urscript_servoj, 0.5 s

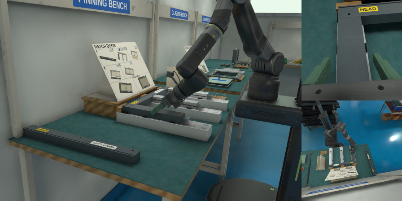R joints -58 54 83 106 -40 116, 463 420 865, 73 0 -68, 0 -100 1, 83. Torso joints 483. Base. Camera 45 1375 1202, 41 -87 -28, -90 -44 4
servoj([-1.0139, 0.9381, 1.4516, 1.8545, -0.7052, 2.0281])
rq_move(63)
set_torso([0.483])
set_base([0.000, 0.000, 0.0000])

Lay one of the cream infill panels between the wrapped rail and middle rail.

servoj([-1.0367, 0.8370, 1.4899, 1.9345, -0.7416, 1.9449])
set_base([0.000, 0.000, 0.0001])
